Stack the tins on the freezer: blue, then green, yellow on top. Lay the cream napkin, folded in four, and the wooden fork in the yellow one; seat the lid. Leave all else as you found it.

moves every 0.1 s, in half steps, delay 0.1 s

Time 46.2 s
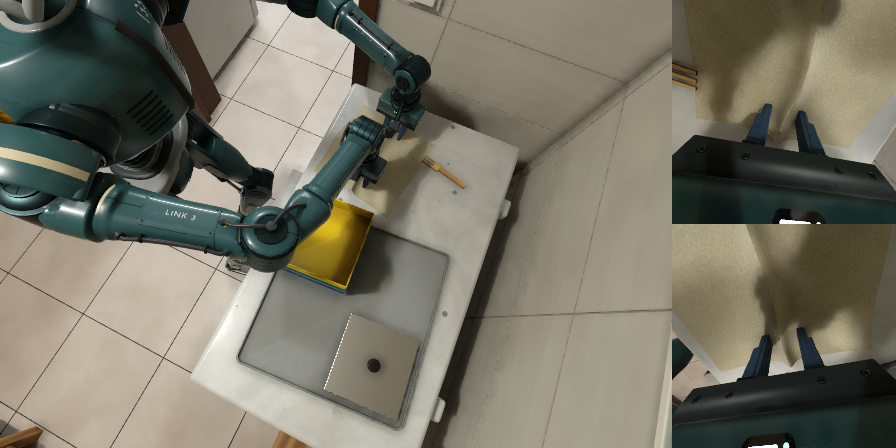C572 R519693341500600500583500444031e477620282 L544695378499600500417499555030e488629426

R501508498500500500490 L499510502500500500490
R501508498500500500490 L499510502500500500490
R500508500499500502491 L499510502499500502492
R500508500499500502492 L500510500499500502493
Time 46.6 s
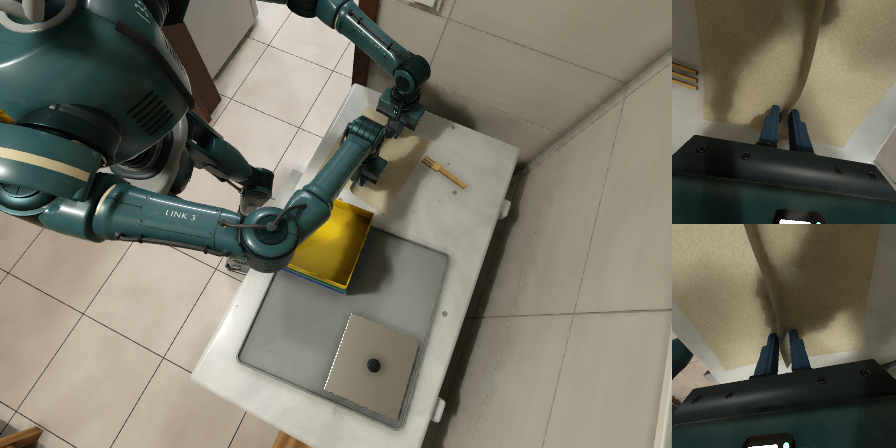C572 R519693341500600501583500444012e477620282 L544695378499600500417499555011e488629426

hold
R498508499500500500495 L500510500502500501495
hold
R501508498
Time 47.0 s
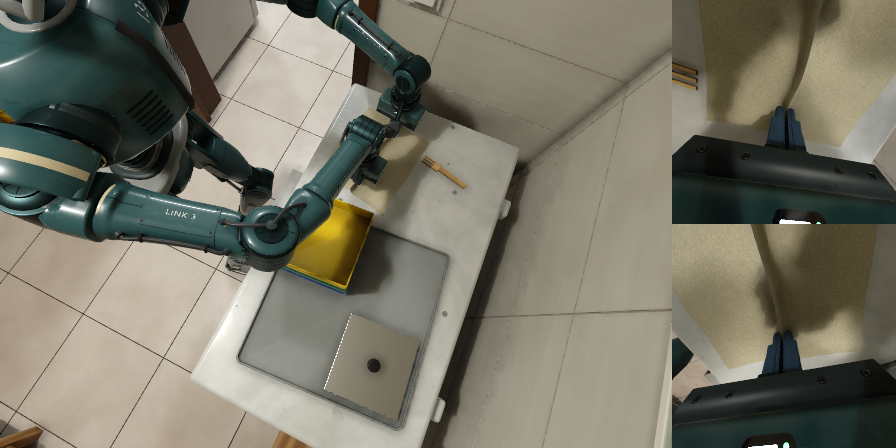C572 R519693341500600500583500444002e477620283 L544695378499600501417499555002e488629426

hold
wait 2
R501500498 L499502502
R501492498 L499494502
R501480498 L500480500e503484507
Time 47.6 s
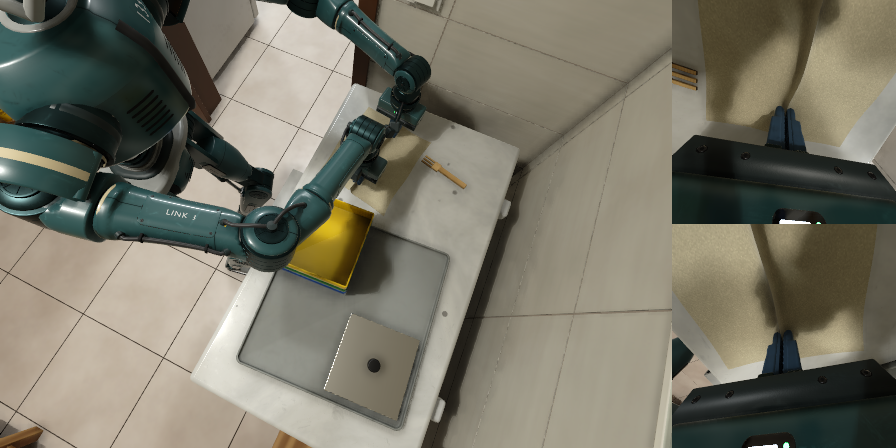C572 R519693341500600500583500444002e477620282 L544695379499600501417499555002e488629426

R500466500 L500466500
R500458500 L500458500
R500454500 L500456500
R500450500 L500448500
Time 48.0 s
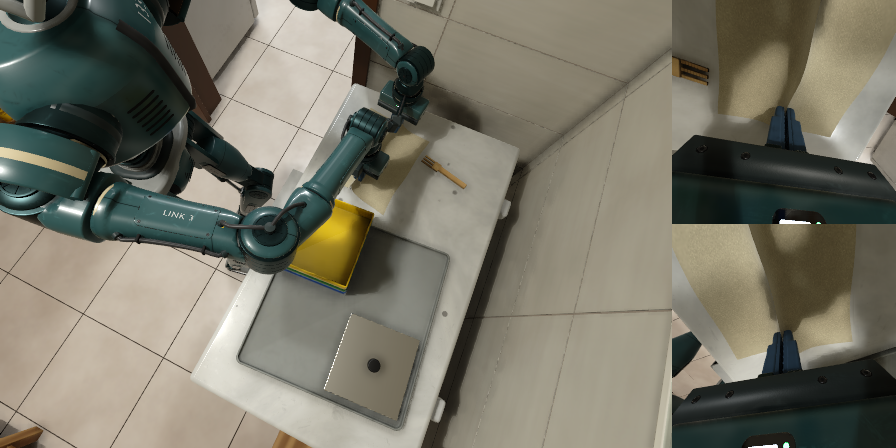C572 R519686341500600500583500445002e477617281 L544688378499600501417499555002e488626428

R500444500 L498442499
R500442500 L498440499
R500442500 L498444499
R500446500502500501500 L500448500
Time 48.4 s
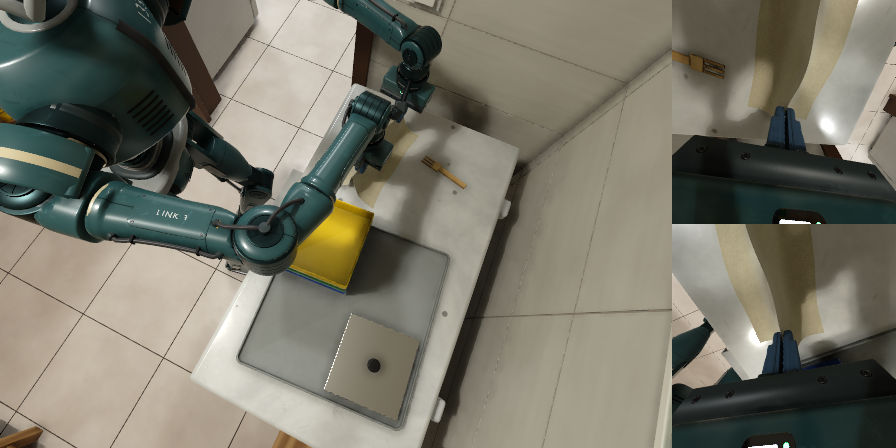C572 R519673341500600500583500444002e478609279 L544675378499600501417499555002e489620430

R499450497 L498450499501500503500
R499454494502500504500 L498452496
R498456492501500506500 L496456492502500504500
R499462490502504504500 L495460489502494504500
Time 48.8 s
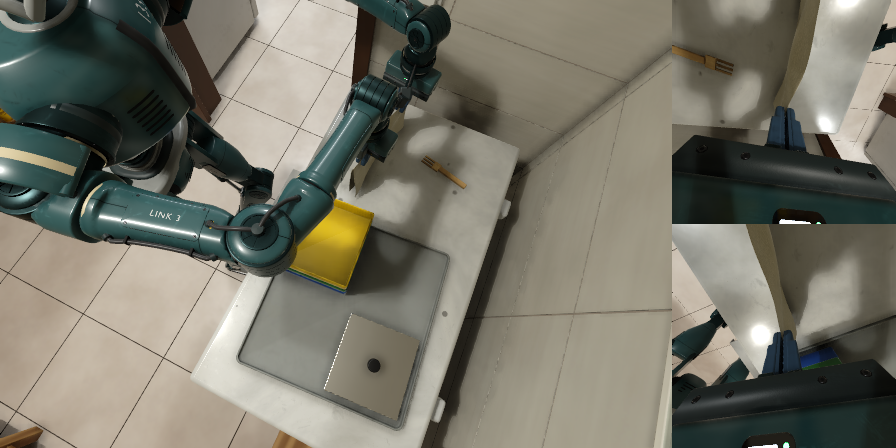C572 R518663340498600502583503445002e477605278 L543665378497600501416497555002e490616429

R497464486502510504500 L492464487504486505500
R495466482504520505500 L491466485501474506500e506478487
R493468478505526503500 L489468481501466506500
R493470474505530503500 L487468477500462507500
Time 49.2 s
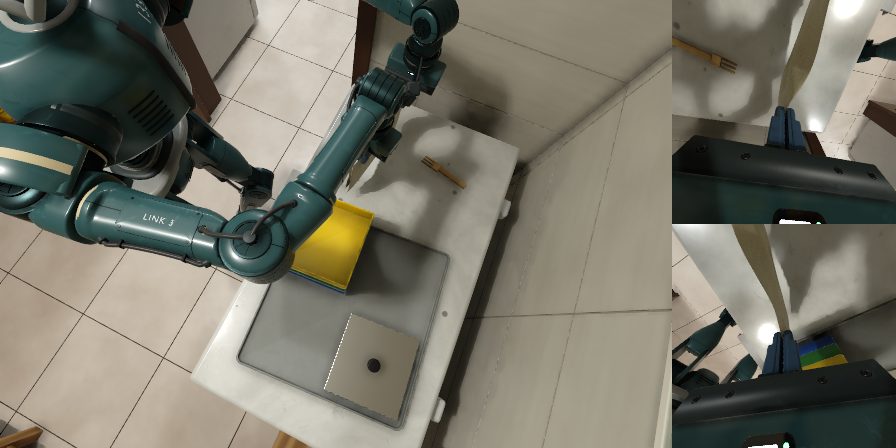C572 R518656337496600504577506437002e477603275 L542659375494600502410494543002e491613426

R493474474505534503500 L486470474498460506500
R493476474508534503500 L484472473498458506500
R493476474509534501500 L484476470497458508500
R493476471510536499500 L481476466495456508500
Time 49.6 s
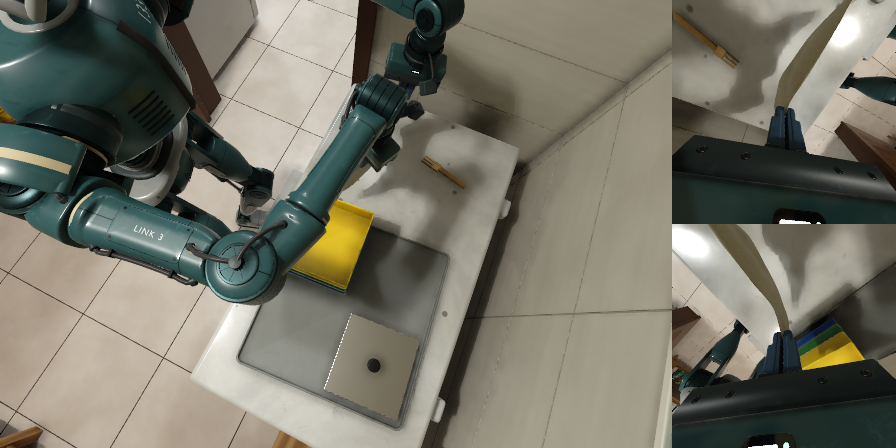C572 R516651332496599510560510421002e474601268 L539652369490599499402490515002e492610424

R494478470510538499500 L479478462492452509500
R495482471513538499500 L477480459491450511500
R494486472514538497500 L475484457490450512500
R493490474519540496500 L475486455486450515500
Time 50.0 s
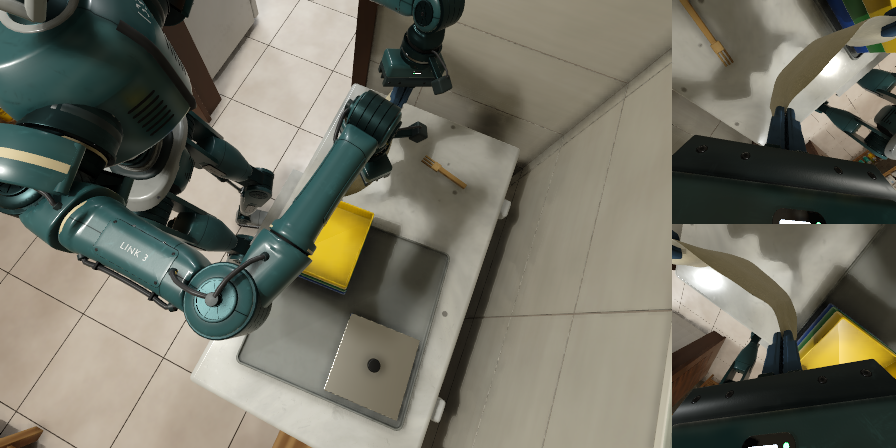C572 R515646326501598519537517409002e470600258 L534648361486598489403484482002e492611422

R495492478524540497500e461504443 L474490452482450517500
R499494480528538494500e456512443 L473490446481450518500e495520508
R499494483530536491500 L472492444478450519500e493522514
R499496487530534491500 L472494444475454517500
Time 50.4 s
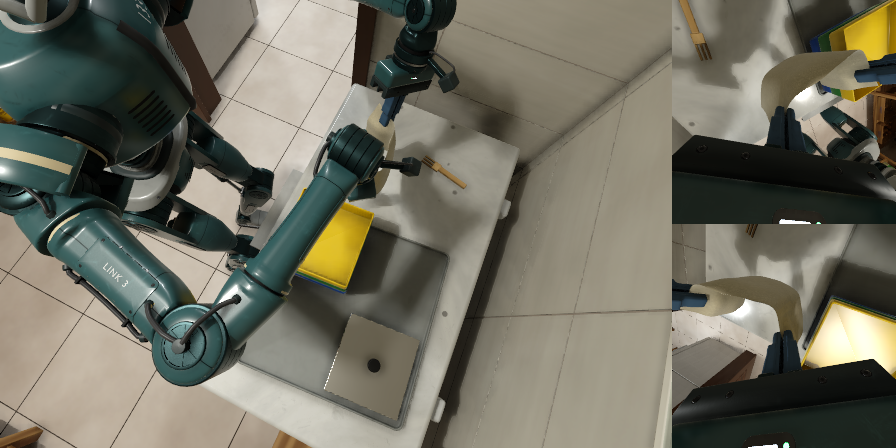C572 R514645321512593534511532406002e462602247 L529646351482594471418469452002e492614422

R498498492528532490500 L473496446474458514500
R499498497524530489500 L475496450476462511500
R502500501521528490500 L477498451477464509500
R502500504519524489500 L479500452478468507500
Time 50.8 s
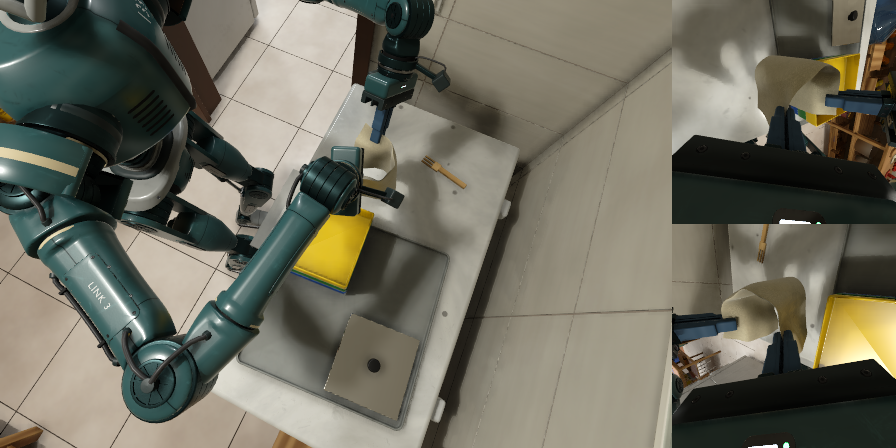C572 R514644320529584546493549413002e453606237 L523645339487586450438453437002e490621425

R504500505517522489500 L481502456482470505500
R504500505513518492500 L484500466486478503500
R502500504509512494500 L489498476489486502500
L495500489494492501500
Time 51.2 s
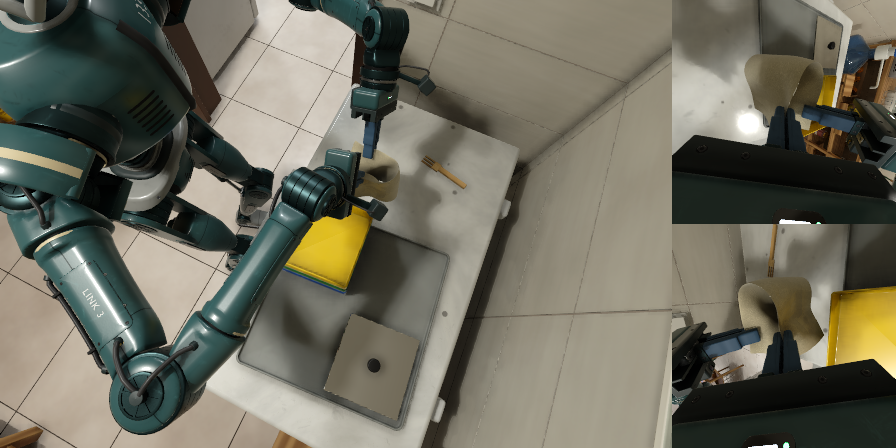C572 R515644320541577549485559421002e448609234 L519645331495578438452444433002e488627427

R500500500501502498500 L498500496
hold
hold
hold
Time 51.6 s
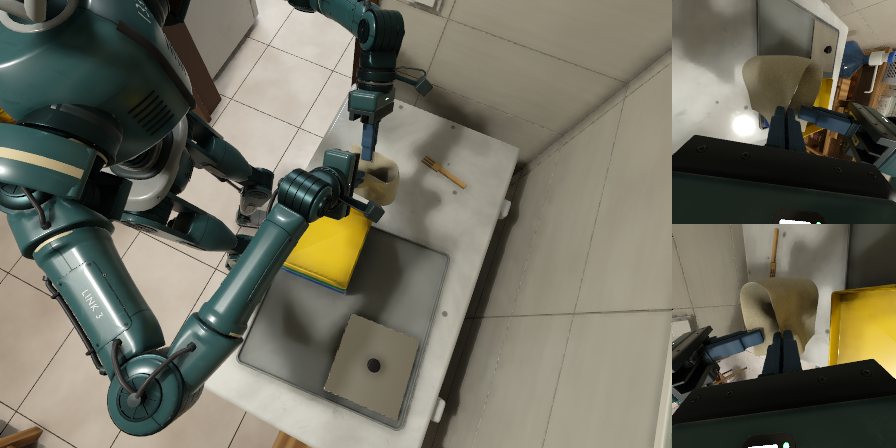C572 R515644321543576549484560422002e447609233 L519645330496577437454442432002e488628427

hold
R496502495 L497502493
R493504488500502500500 L492502487
R485508478500506500500 L485504478
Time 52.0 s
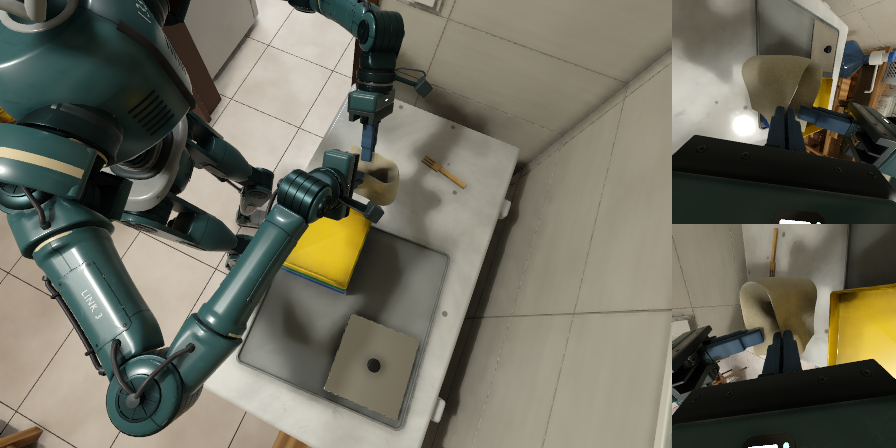C572 R515645320543576549484560422002e447609233 L519645329496577437454442432002e488628427

R481510471500508500500 L483506472500502500500
R478512469500508500500 L479510467
R477512466499508502500 L477510466499502502500
R475514465499510502500 L475510465499502502500
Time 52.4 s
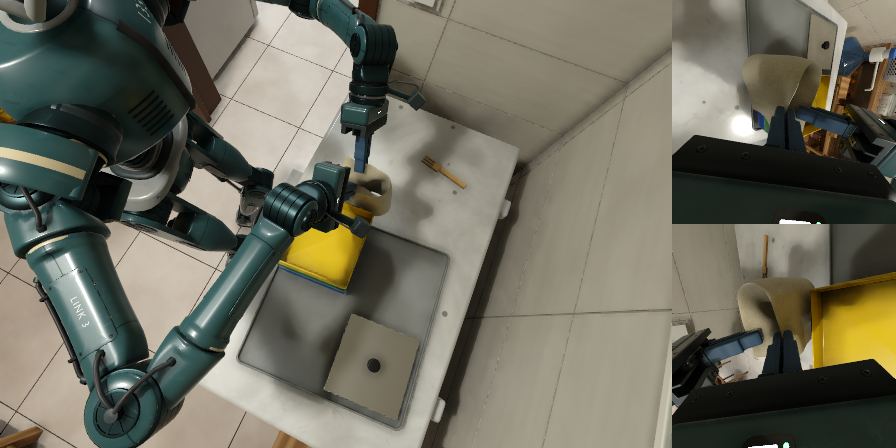C572 R511647314546576547480560423002e441610229 L515647323495577437453442433002e489628423

R474516464501510503500 L475512462499504502500
R471518460502512504500 L473514458501504503500
R471520457502514504500 L470516454499504504500
R468520458502514504500 L470516454499506504500
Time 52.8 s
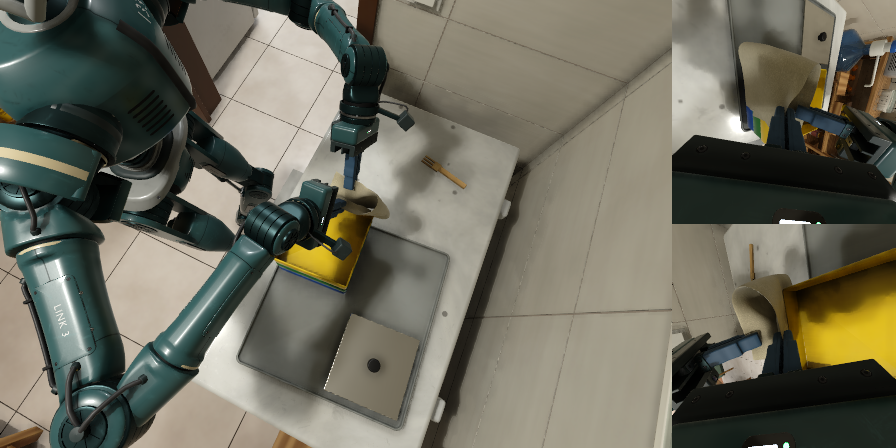C572 R505650306548576543472560425002e433610225 L509649315492577437453441434002e489630418

R468520458501514506500 L469516456499506504500
R470520461501514506500 L471516460499506504500
R472520462501514506500 L473518461498506506500
R474522466501514506500 L475518462498506506500
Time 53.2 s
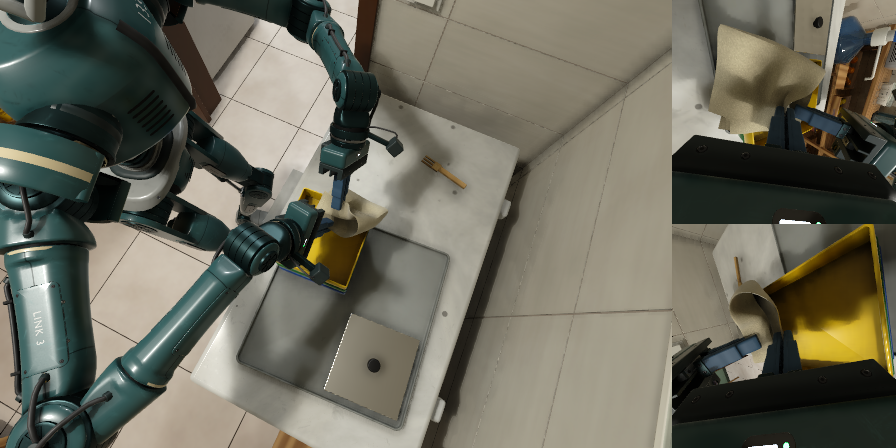C572 R498654297550577539463560429002e422610221 L503653306487577437452440437002e489632410

R476520467499516504500 L475518465499506504500
R477522470501516506500 L475518465499506504500e498502470
R477522470500516507500 L475520465498506506500
R480520472500514507500 L479518467498506506500
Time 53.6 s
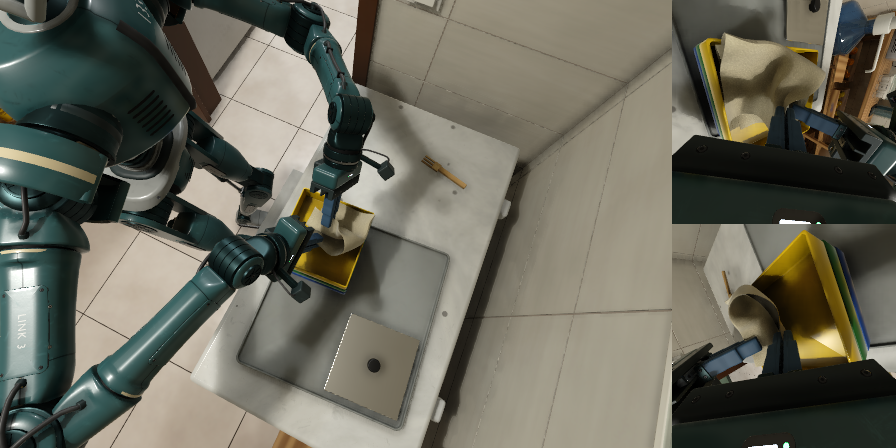C572 R493659291551579534453559434002e414610219 L498657298481576437451437439002e488634403

R482516476499514504500 L481516471499506504500
R487512484499510504500 L485512478501504503500
R490508489501506503500 L490508486501502503500
R496506495501504503500 L496504495
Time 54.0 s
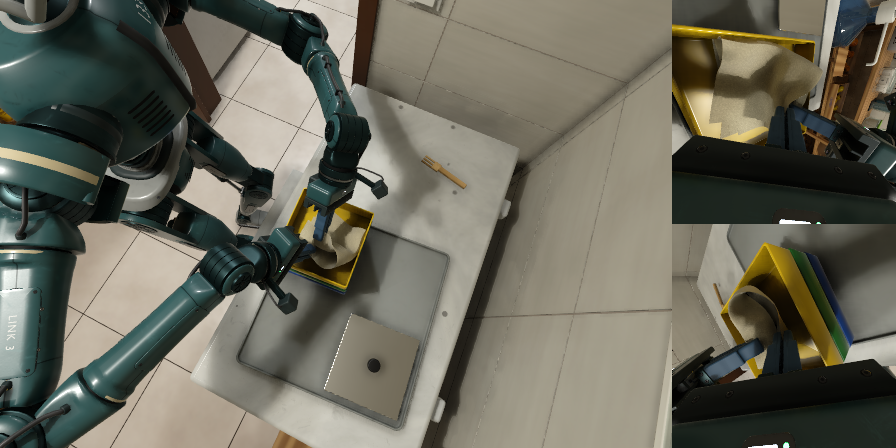C572 R490662286551581529446557438002e409609219 L494660293476575438451436441002e487635398

L498502499
R500500500
hold
R500500500500500500515
R503498502500500500513
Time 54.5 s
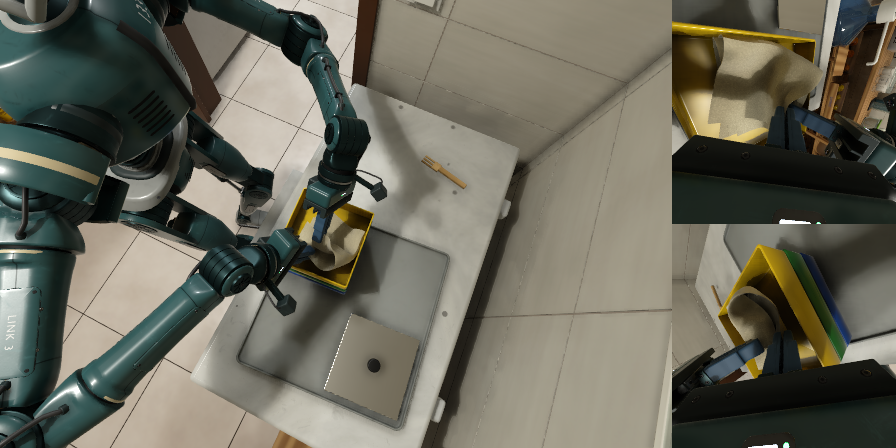C572 R490662286551581529444556439002e408609219 L493660292476575438451436441002e486635397

R504492505
R496476499
R483462493 L499500497
R472452484 L494506491504500498500
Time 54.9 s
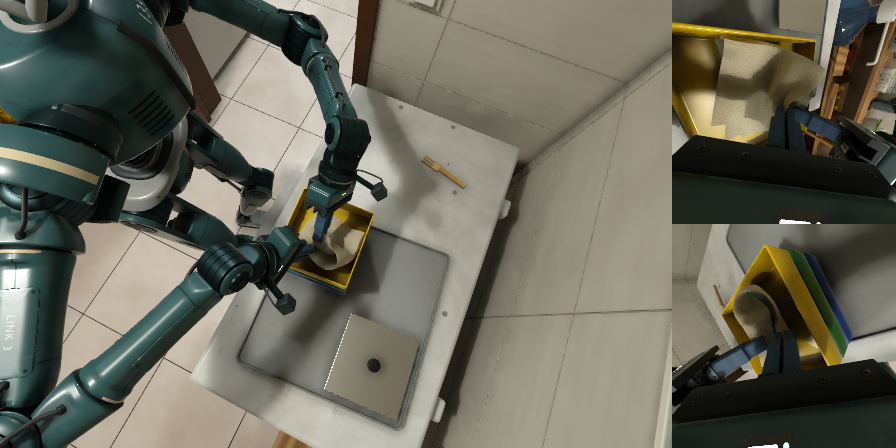C572 R489659286551581529444556439002e408609219 L494660292476575438451436441002e486635397

R467452478 L487514487509500497500
R463458466 L483518482512498496500
R456468457 L483518479512498496500
R458478458 L484516480511498498500
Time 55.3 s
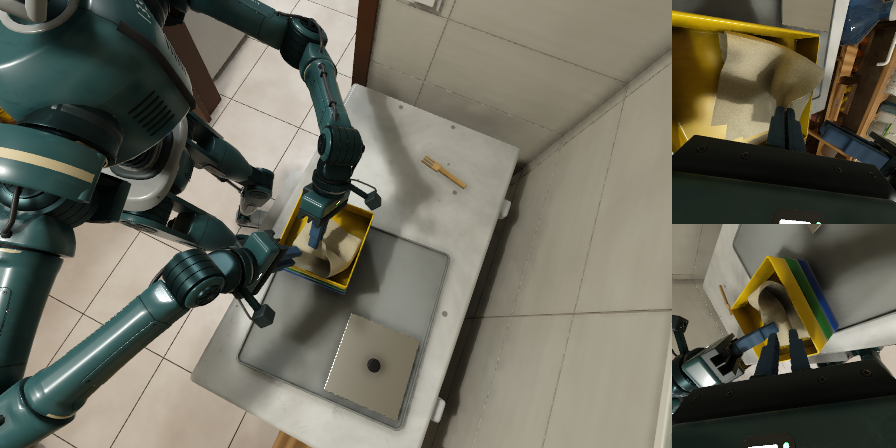C572 R482650280551581529444556439015e397605218 L491663289478579443451441437002e486634394

R465484465 L488514485511498498520
R483492479500500500500 L493508493
hold
R500500500
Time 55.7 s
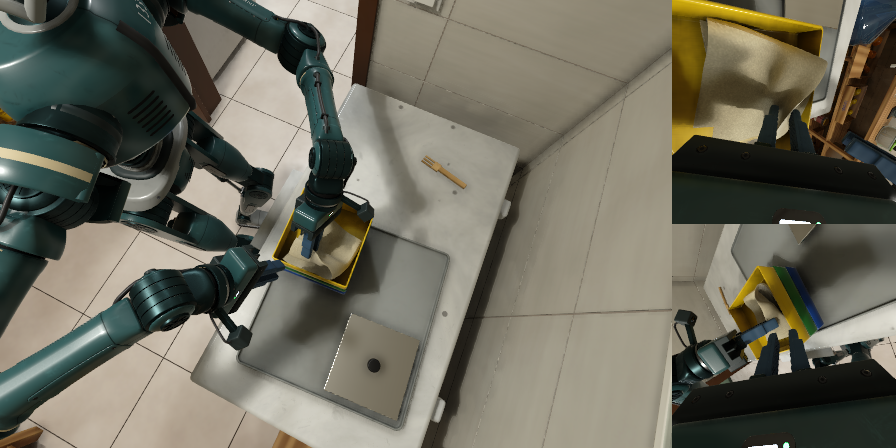C572 R476647274551581529444556439015e383601221 L489665287480583447450445433022e485632388

L502496501
L506478513
R504502501500500500525 L510458528
R523504505496502502500 L515442543
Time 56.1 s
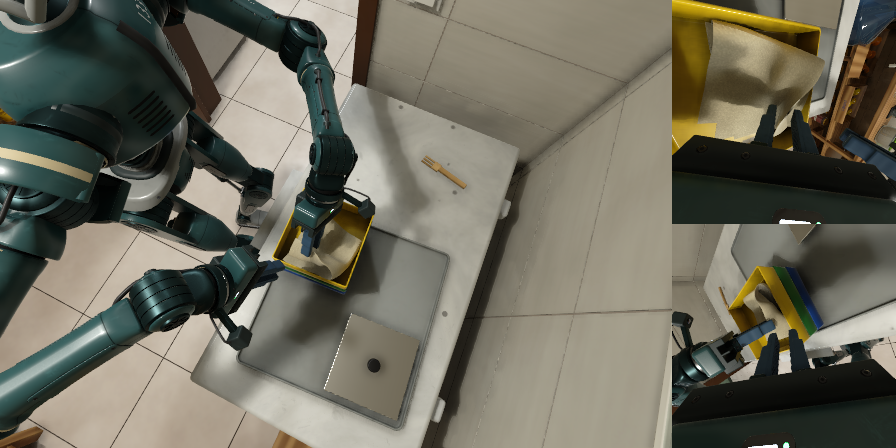C572 R476647274551581529444556439015e383601221 L489662288480583447450445433022e486632389

R547506509489504505500 L513438556504502498500
R572508514485506509500 L508448575512502496500
R588510519481508511500e648520497 L499464593519500493500e519464558
R597510520481508511500 L490480606525500490500e517464566
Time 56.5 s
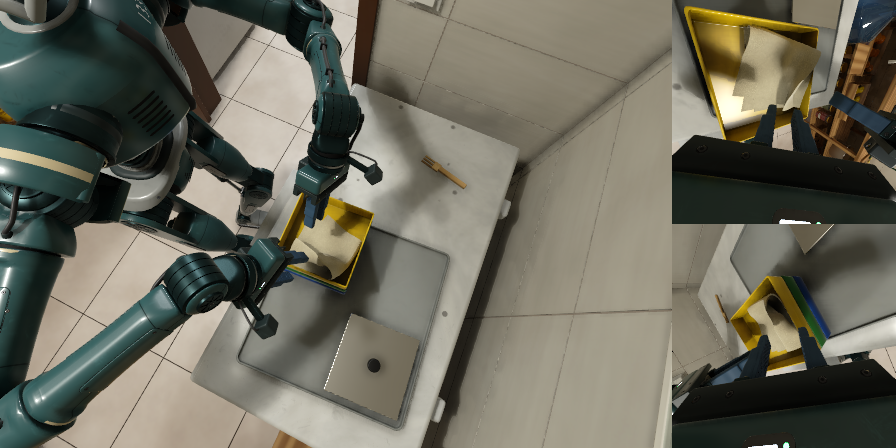C572 R487649276548585521440549437040e398605218 L492651302481586452449450430022e490627398

R599508520479508510500 L485492614531500489500
R599510520478510512500 L482498618534500489500
R599508520476510511500 L482498618534500489500
R599508520477510509500 L484498619534502489500
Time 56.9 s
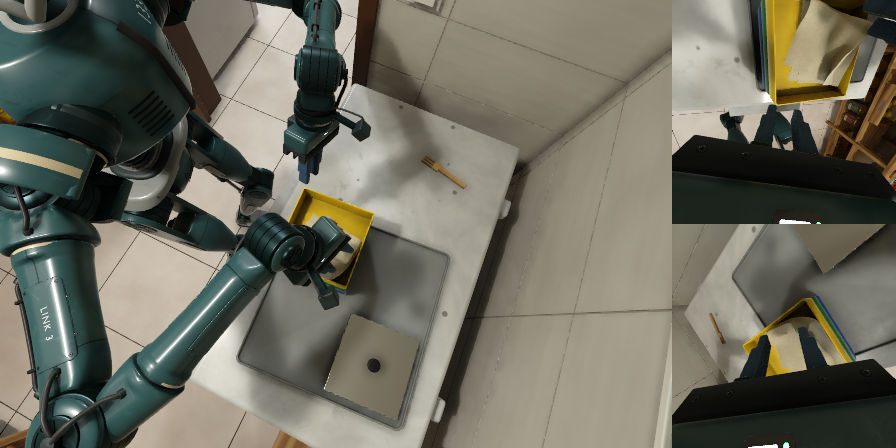C572 R507650281541591505432534435040e429607223 L489648325489595470446470422022e492620411

R598508519478508507500 L484496616532502488500
R598508519477508509500 L485496607529500488500e497450560
R599508517477508509500 L486496594527500491500e495432554
R598506519478510507500 L491496573520500494500e493436543
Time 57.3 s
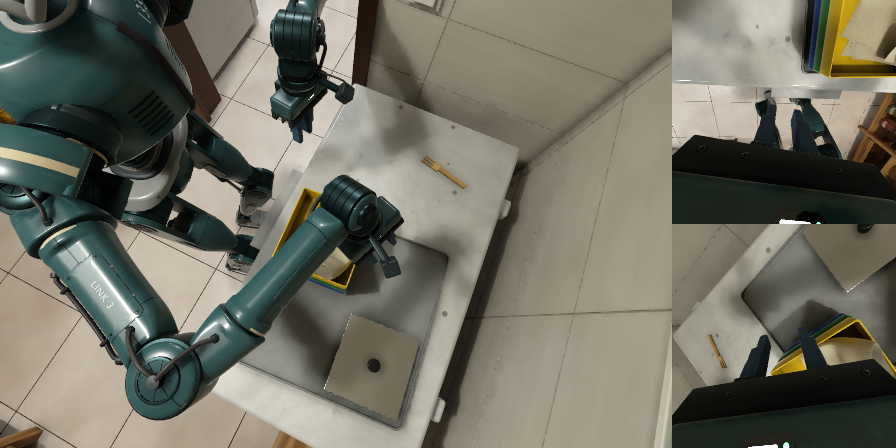C572 R528652285534593488426518435040e453607237 L486647348498600491444491418022e492613424

R596508518478510507500 L493498551514500497500e495462530
R586506516481508507500 L497498527508500498500
R572506511482506505500 L498500511
R555500507487504501500
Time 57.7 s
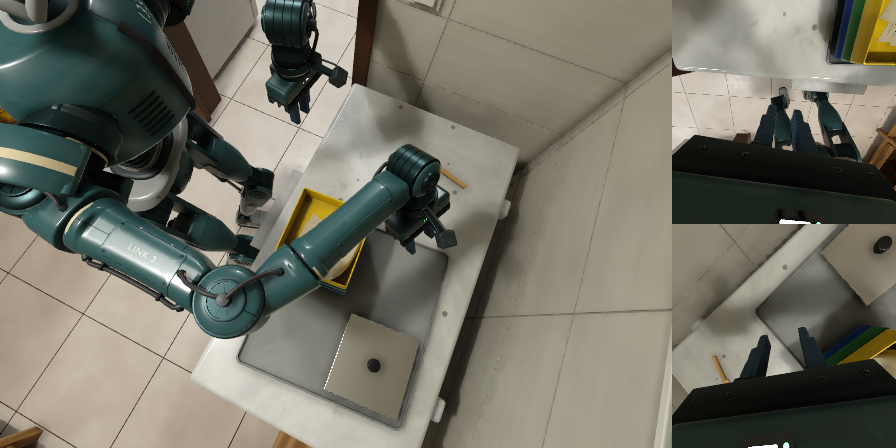C572 R546653289526593473421504438040e470605258 L485646357501600500444500417022e490605431

R536502504492502502500
R519502500
R510500499498500499500
hold
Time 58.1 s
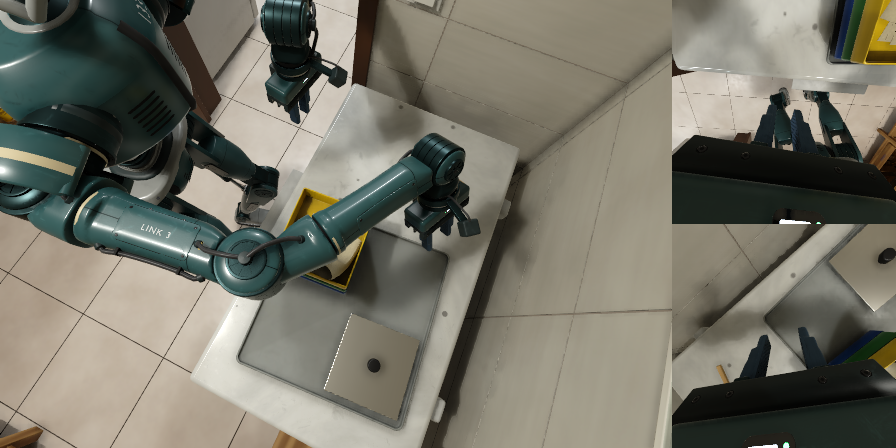C572 R553654290524591468420500440040e475604270 L485646357501600500444500417022e491604431

hold
hold
B501502502
B503507508
B505515516
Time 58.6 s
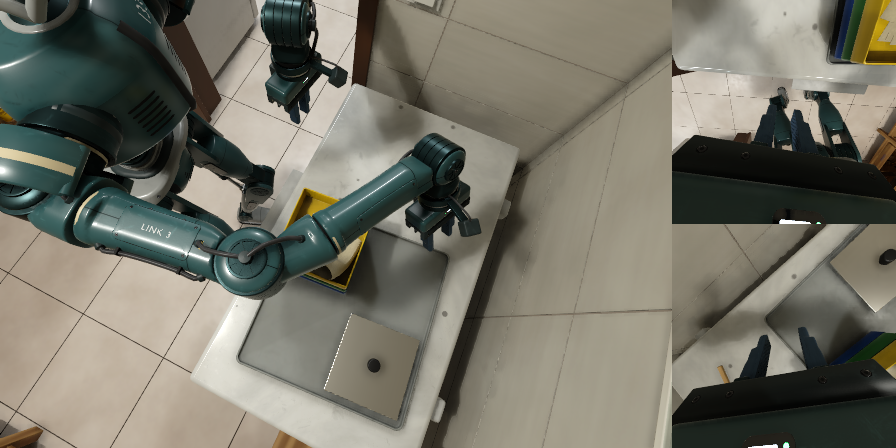C572 R553653290525591468420500439040e475604270 L485646357501600500444500417022e491604432

B508522524
B510528530
B512532534
B512535535
